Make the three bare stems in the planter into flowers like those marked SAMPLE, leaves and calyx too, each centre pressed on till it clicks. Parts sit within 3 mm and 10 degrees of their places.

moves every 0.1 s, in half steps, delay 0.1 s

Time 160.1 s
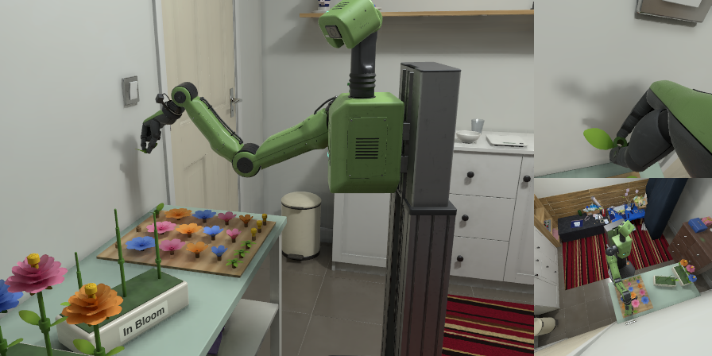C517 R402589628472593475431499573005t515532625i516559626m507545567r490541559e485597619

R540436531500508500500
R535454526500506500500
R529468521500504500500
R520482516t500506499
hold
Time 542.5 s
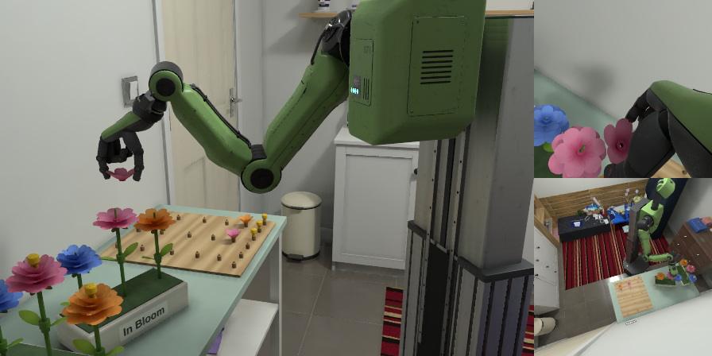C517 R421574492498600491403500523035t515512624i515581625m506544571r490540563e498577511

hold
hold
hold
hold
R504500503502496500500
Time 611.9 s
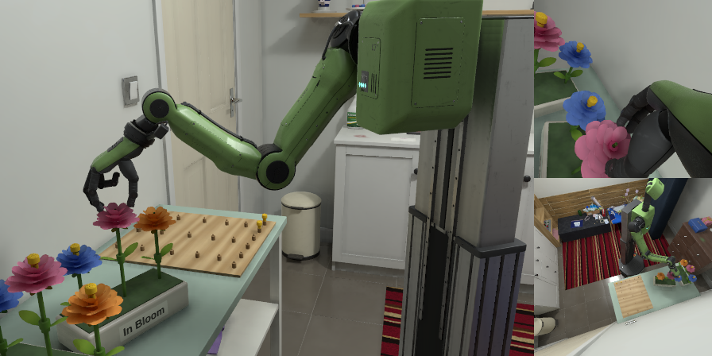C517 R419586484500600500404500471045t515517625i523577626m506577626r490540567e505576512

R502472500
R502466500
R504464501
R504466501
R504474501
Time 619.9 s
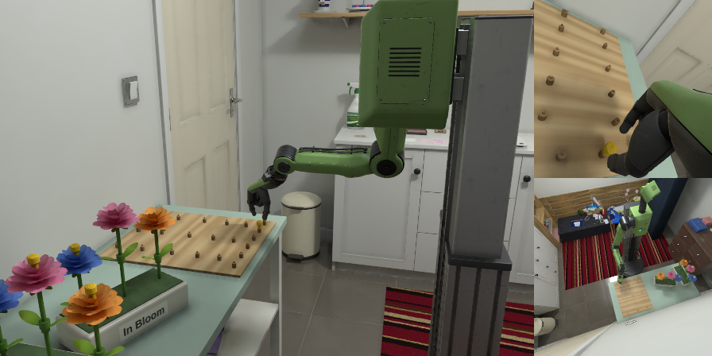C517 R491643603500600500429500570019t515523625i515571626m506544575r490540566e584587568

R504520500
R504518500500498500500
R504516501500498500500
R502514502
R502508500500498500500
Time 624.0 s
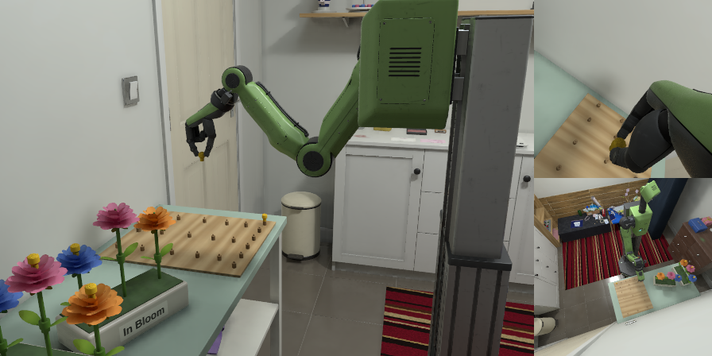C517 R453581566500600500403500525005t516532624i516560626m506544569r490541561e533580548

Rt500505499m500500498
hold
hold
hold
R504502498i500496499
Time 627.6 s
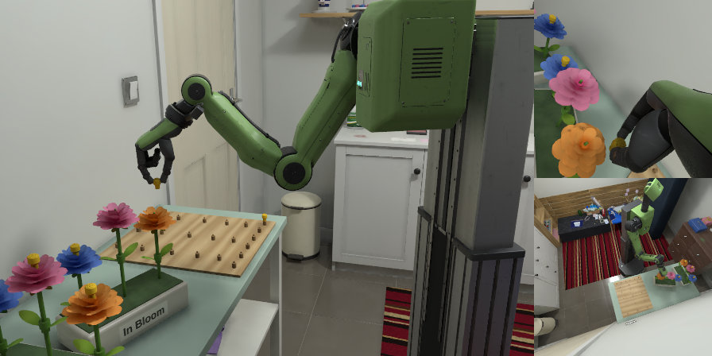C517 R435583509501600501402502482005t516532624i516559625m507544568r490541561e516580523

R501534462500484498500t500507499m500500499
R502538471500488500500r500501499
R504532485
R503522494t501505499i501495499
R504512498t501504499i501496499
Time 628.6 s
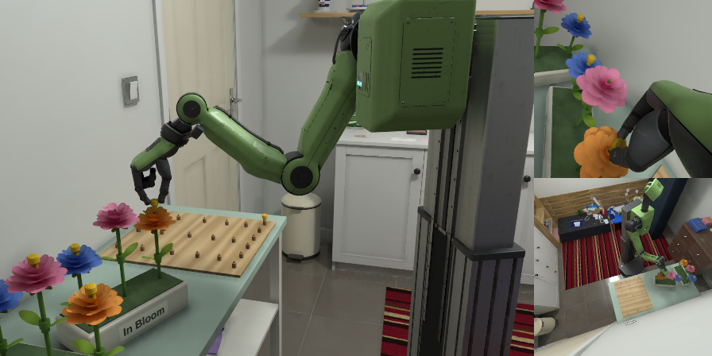C517 R434592503502600502404503472006t515531625i516560625m506544569r490541561e520582519

R502504498t501507498i501494498m500500499r500500499
R500510498500502500500t501505499i501494498m500500498r500500498
R500510500
R500510500t500506499m500500498
R502508500r500501499
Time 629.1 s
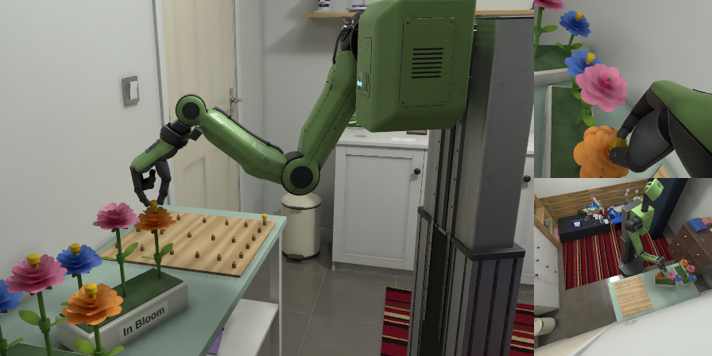C517 R434593503502600502404503473005t516532624i516560625m507544568r490541560e520582519

R502508498
R504506498m500500499
Rt501505499
R504502498i501495499
R504502498t501504499m500500501
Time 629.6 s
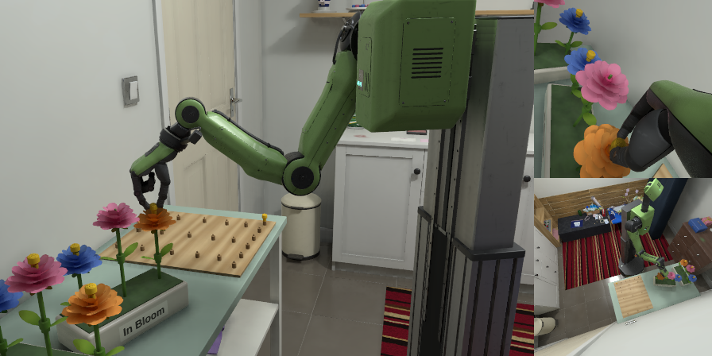C517 R434594503502600502404503473005t515532625i516560625m507544567r490542560e521582520

Ri500496499r500499501
Rt500503499i500497499m500500502
Rt500502499r500499502
Ri500498499m499500502r500500502
Rt500503499i500497499m499500502r500500502
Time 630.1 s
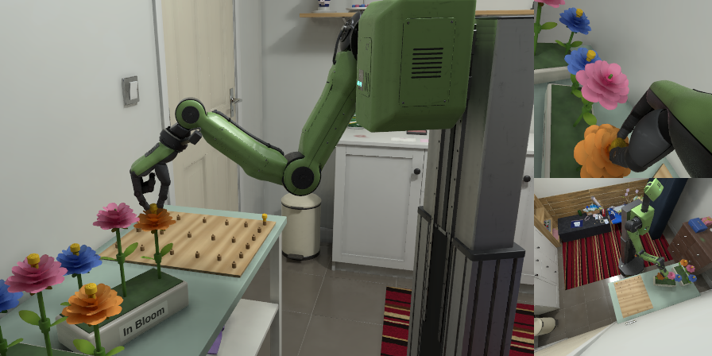C517 R434595503502600502404503473006t516531624i516560626m507544568r490541561e521582520

R506498497t501506499i501495499m500500501r500500501
Rt500507499i501494499m500500499r500500499
R504500498m500500498r500500498
Rt500505499m500500497r500501497
Rt500504499i500495499m500500499r500500499
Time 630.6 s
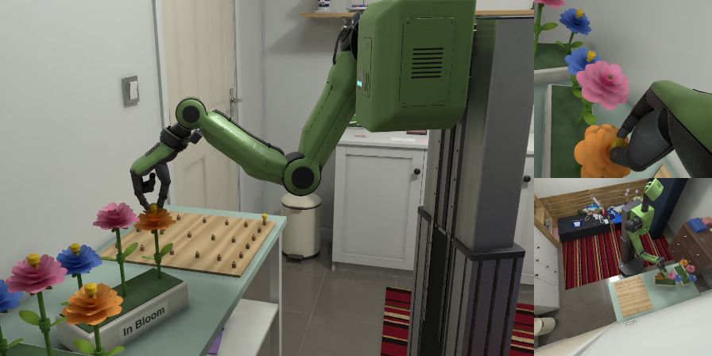C517 R434595503502600502404503473005t515532625i516560626m506544569r490541561e521582519

R504500498t500502499i500497499
R504500498498504500500m500500502r500499502
R504500498496506500500
R504502500494508501500i500498499m500500503r500500502
R504502500494508501500t500502500r500500502
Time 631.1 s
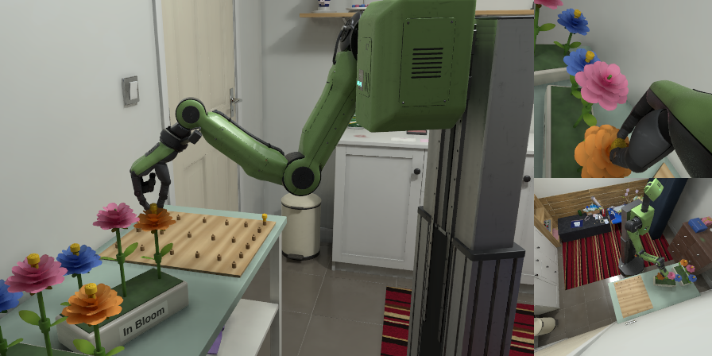C517 R434594503502600500403502475006t515531624i516560626m506544569r490541562e521582520

R504502500494508501500
R504500500496508502500t501506499i501495499
R504500501494508503500t501507498m500500498r500500498
R504500500494508501500t501505499
R504500500494508501500t501504499i500496499
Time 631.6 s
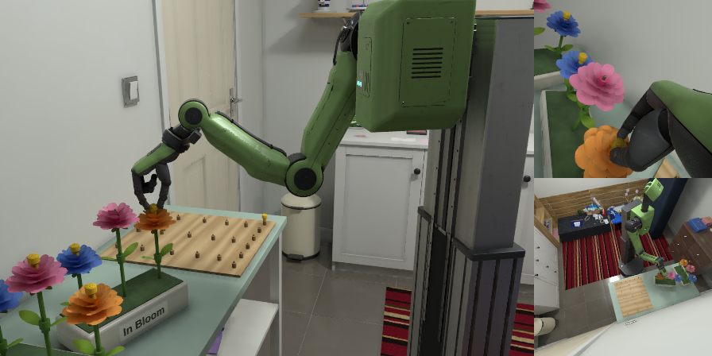C517 R434595503501600495401500483005t515532624i516560626m506544570r490541562e522583520

R504502500496508500500t501502499
R504502500496508500500i500497499m500500501r500500501
R502500500494508501500
R502500500494508501500t500502500m500500502r500500502
R504500500494508501500t500505499i500495499m500500501r500500501
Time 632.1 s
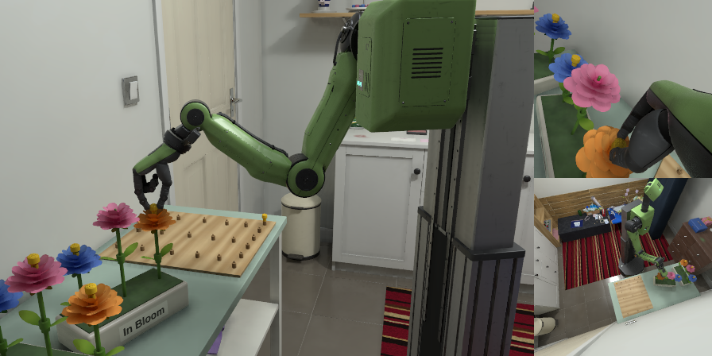C517 R434595503500600491401499489006t516531624i516560626m507544570r490541562e523584521

R504500500494508501500t501507499i501494499m500500499r500500499
R504500500494508501500m500500497r500501498
R504502500496506500500t501504499i501496499
R504502500496504500500t500503499m500500499
Ri500497499m500500501
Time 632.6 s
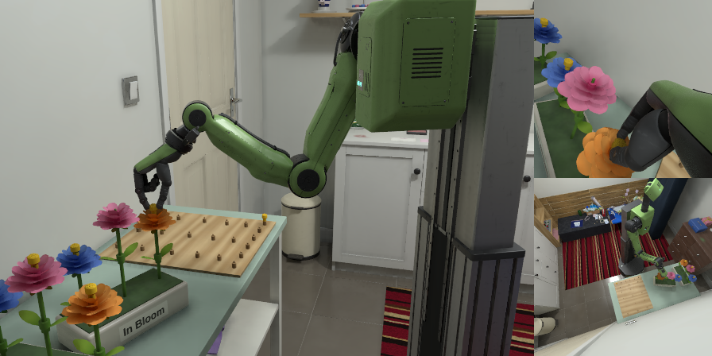C517 R434595503499599486400498496005t516532625i516560626m507544568r490541561e524584522

Rt500503499r500499501
R504500500500500502500t500502499i500498499m500499502r500499502
hold
R504500500500500500500m500500502r500500502
Rt501506499i501495499r500500501
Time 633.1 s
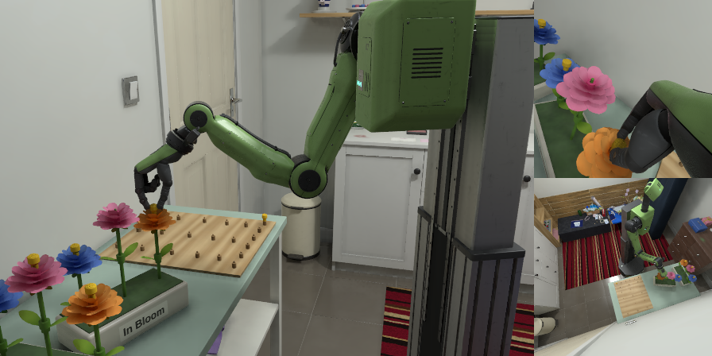C517 R434595503498599485400498497006t515531624i516560626m507543570r490541563e525585522

R502504500t501510498i501491498m500500498r500500498
R502508500t501510498i501491497m500500497
R504510500t501510498i502490497m500500497r500500497
R504512500m500500497r500500497
R504518500t501513496i502489496m500500497
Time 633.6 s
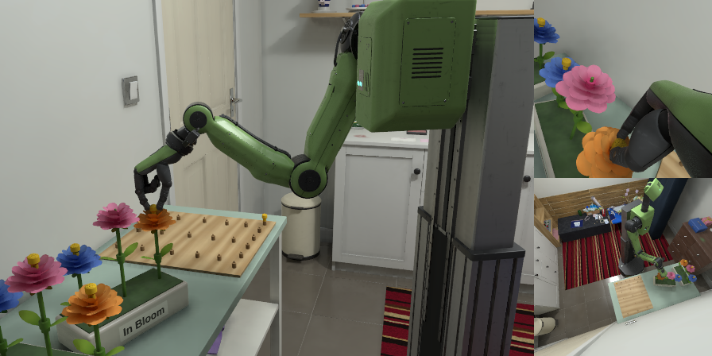C517 R434595503498599486400498497004t516532624i516559626m507544569r490541561e525585522

R504522500t501514496i502487496m500500497r500501497
R504526500t501515495i502486495m500500497
R502526500500500498500t501518494i502484494r500501498
R502526500t501519494i502482493m500501498r500501498
R502522500t501520493i503481492
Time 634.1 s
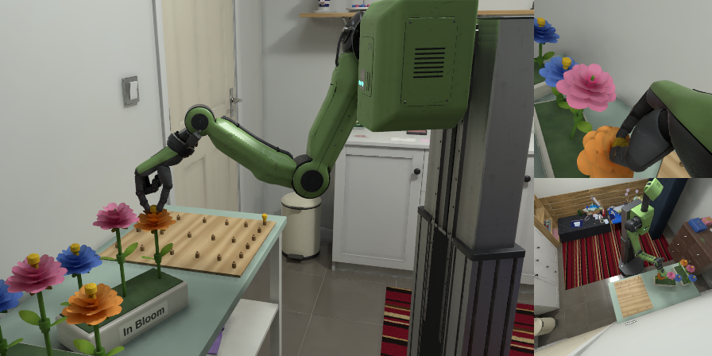C517 R434596503497599485400496497004t516532624i516558625m507544564r490542557e526585522

R502516500i504481492r500501499
R502508500
R502502500
R502498498
hold
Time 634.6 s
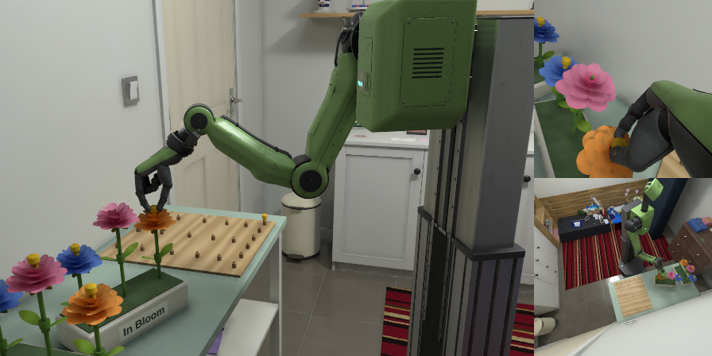C517 R434596504498599485400498497004t516532624i520557625m507545563r490543556e525585522

R504500498
Rt502521493i499481492
Rt502518494i498483493
Rt503510498i498491497m500501498r500501499
Rt504507498i500494498m500500499r499500500
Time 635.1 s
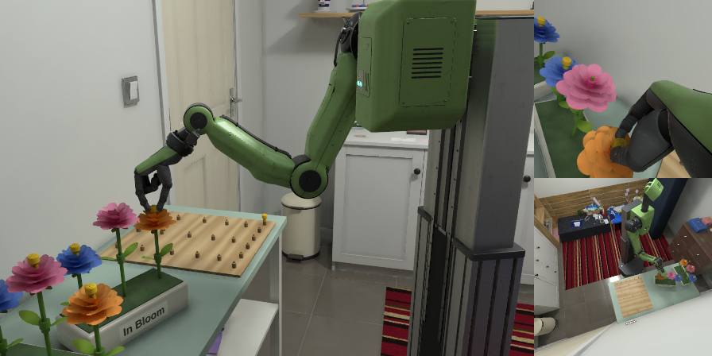C517 R434596503498599485400498497004t514532624i516558625m507545563r490543555e525585522

R504498501t503505499i500496499m500500501r500499502
R504496501i500496499m500499504r500499503
R504494500m500499504r500499503
R502494500m500499504r500499503
R502494500
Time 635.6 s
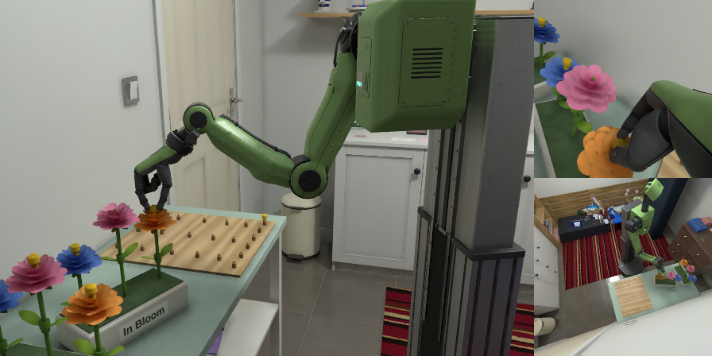C517 R434595503499599485400498497005t516532625i516560626m507544566r490542558e525585522

Rt501504499
R504496500t500504499i501496499m499500502r500500501
Rr500500502
Rm500500502
Rt500502499i500498499m500500501
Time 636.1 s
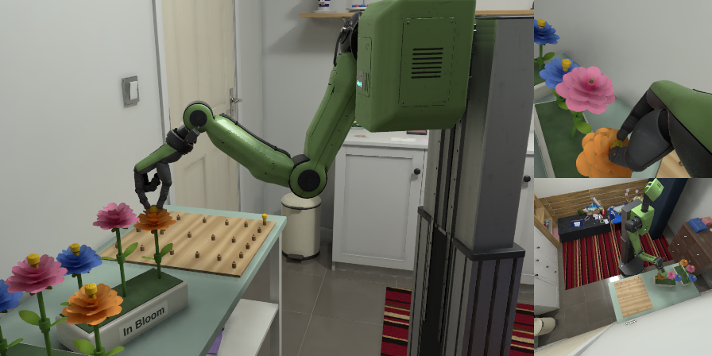C517 R434595503498599485400498497005t517532625i516559626m506544569r490541561e524584522

Rt500499500i499500500m500500499r500500499
Rt500498500i500502500
Rt500497500i500503500
Rt500496500i500504500
Rt500494500i499508500m500500501r500500501
Rt499497500i499506500m500500502r500499503
Rm500499504r500499504
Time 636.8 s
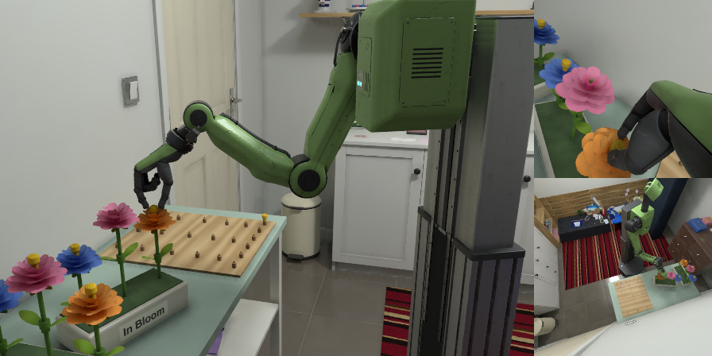C517 R434594503498599485400498497014t517526624i515565626m506544569r490541561e524584522

Rt499501500r500499504
Rt499501500m500500502
R502496500m500500502
R502490498m500501502
R504482498
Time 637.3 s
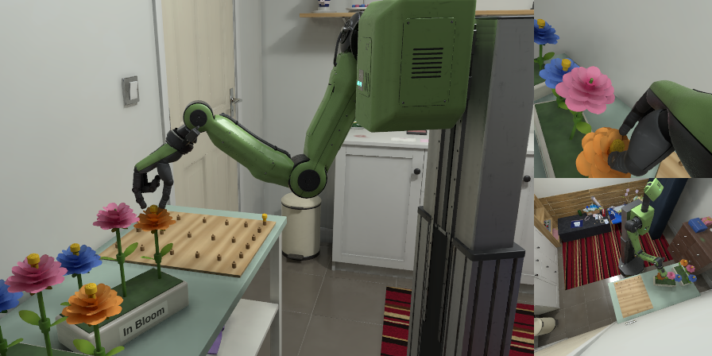C517 R434594504498599485400498497014t515526624i515568626m506543573r490540566e524584522

R504478498
R504474500
R504470500
R504470500
R504474498
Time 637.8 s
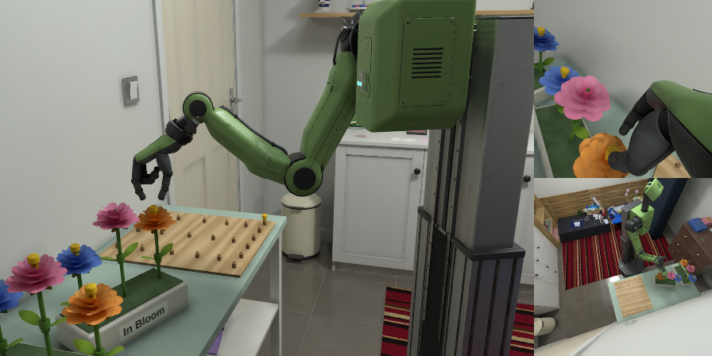C517 R434588504498599485400498497014t515526624i515568626m506544574r490540566e521582521

R504484498
R504492498
hold
hold
hold
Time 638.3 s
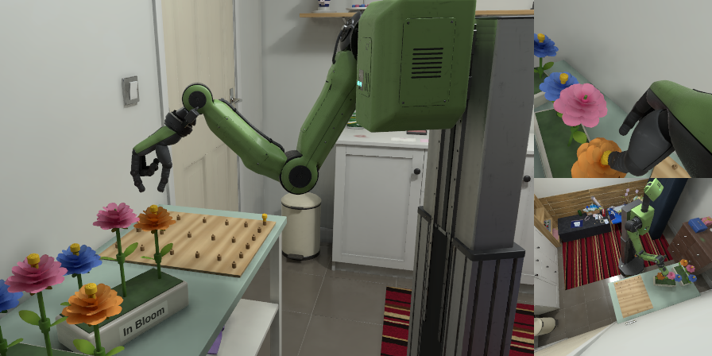C517 R434584503498599485400498497014t515526624i515568626m506544574r490540566e519582521

B500500497
B500500487
B500500471
R504500501 B500500454
R504500503 B500500441
B500500433
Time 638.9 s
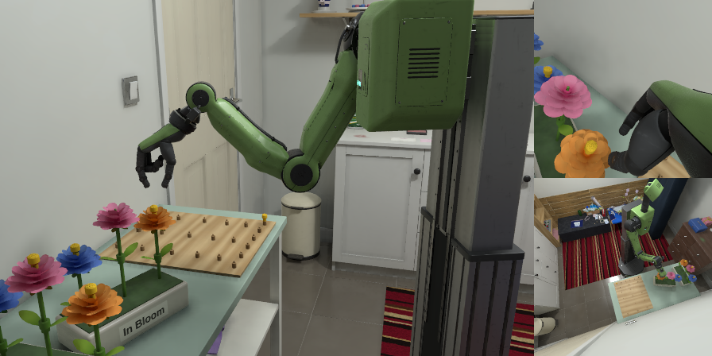C517 R435585514497599486400498504014t515526624i515568626m506544574r490540566e522582526

R504500500 B501500427
B501500426
B501500428
B500500434
B500500444
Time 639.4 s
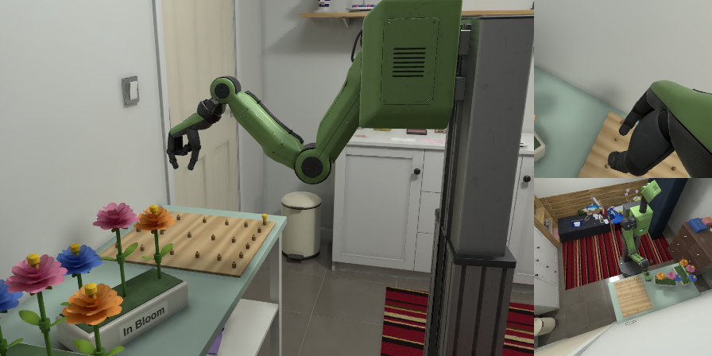C517 R447585554494599487405498532014t515526624i515568626m506544574r490540566e534582542

B500500457
R501500496 B500500473
B500500489
R499502494
hold
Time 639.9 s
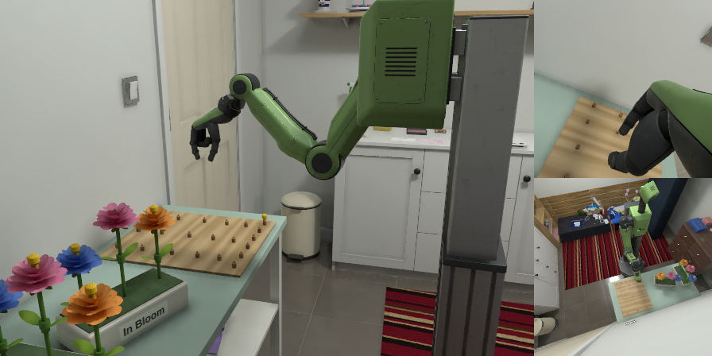C517 R455584569492599488409498542014t515526624i515568626m506544574r490540566e539582546

hold
hold
hold
R506508503500502500500t500497500i500502500
R511518509500506498500
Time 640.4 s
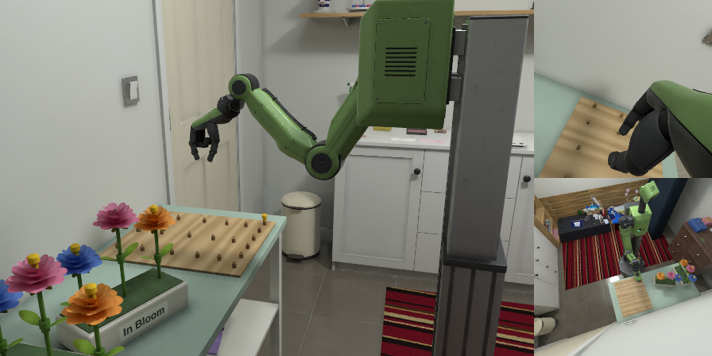C517 R454585568492599487409498542014t515526624i515568626m506544574r490540566e539582546

R517532520500510496500
R520544532500512496500
R530558545501518496500
R537568556501520496500
R544574563501522494500
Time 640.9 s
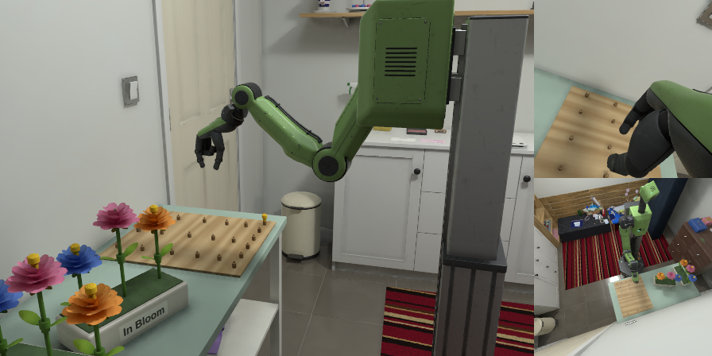C517 R458593575494599488413501550018t515523624i515570626m506544574r490540566e545584550

R549574567503522494500
R553572566503522494500
R557570568503522496500
R561566569503522496500
R565562569506522497500
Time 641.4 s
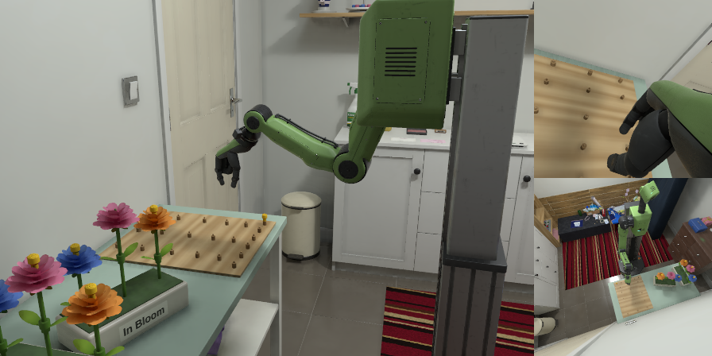C517 R470612591497600491425504566018t515523624i515570626m506544574r490540566e560588559

R567560570506520497500
R571558570506518497500
R571550568506518497500
R570544564506516497500
R563536555506514497500
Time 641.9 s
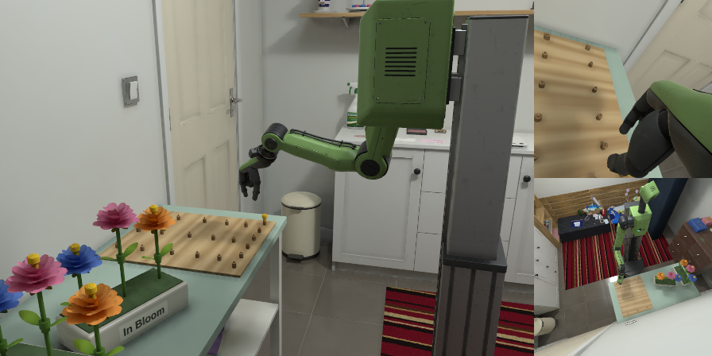C517 R487628609499600496439502579018t515523624i515570626m506544574r490540566e578587569

R554528546506510499500
R541518535504508500500
R529512525
R518504514502502500500
hold
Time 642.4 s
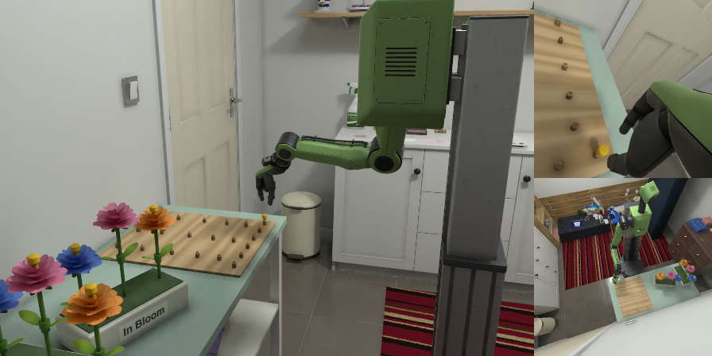C517 R497635618500600500445500584018t515523624i515570626m506544574r490540566e585585573

hold
hold
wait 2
R505498505
R507498507
R507498507
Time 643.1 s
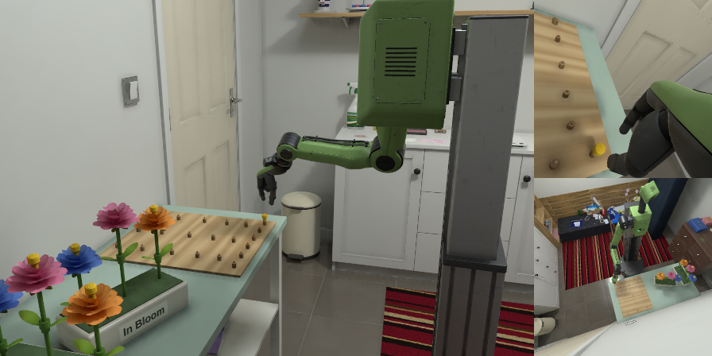C517 R497634618500600500445500584018t515523624i515570626m506544574r490540566e585585574

hold
hold
R504500503500500500500
R502506502
R500514502500496500500
R496522500500494500500
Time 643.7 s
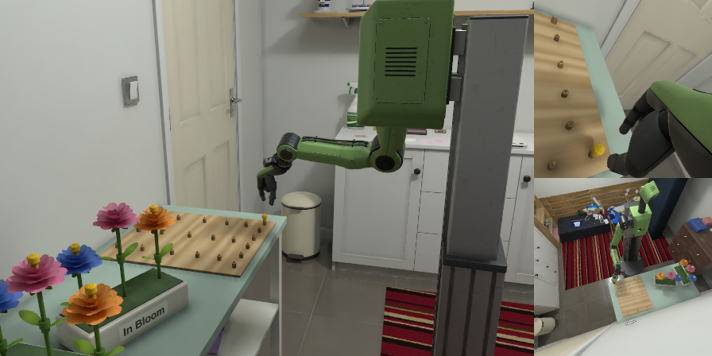C517 R497635619500600500445500583018t515523624i515570626m506544574r490540566e585585574

R496528500500492500500
R496528499500492500500
R498526498500494500500
R500522500500496502500
R502520502500496502500
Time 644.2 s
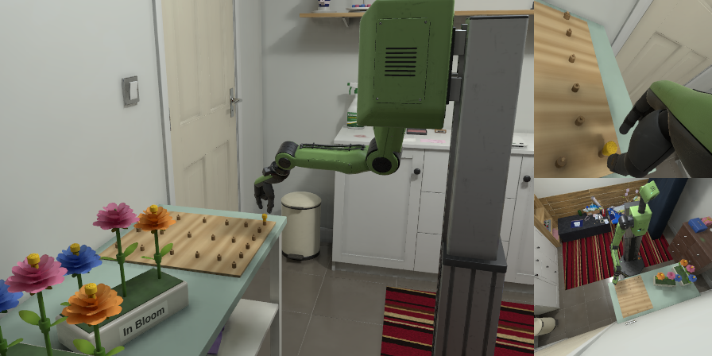C517 R495643618500600500440500580018t515523624i515570626m506544574r490540566e582586571

R504518501
R504516501500498500500
R504514501500498500500
R504512501500498500500
R504508501500498500500
